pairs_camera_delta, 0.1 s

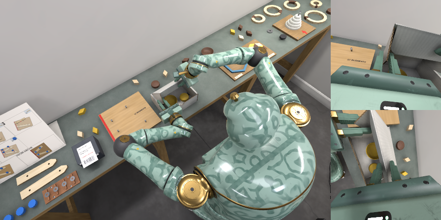R 69 -144 970, -38 25 89, -53 -85 1, 23. L -23 -47 988, -53 -68 51, 84 -50 22, 16. Base. Camera 1829, -9 -49 -87

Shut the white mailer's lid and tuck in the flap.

R: position x=+0 y=+0 z=+3 rotation rx=-0.2 ry=+0.0 rz=+0.1 grip=-1 | L: position x=+1 y=+3 z=-1 rotation rx=+0.2 ry=+0.2 rz=-0.1 grip=+1 | base forward=+0 left=+0 turn_left=+0.0
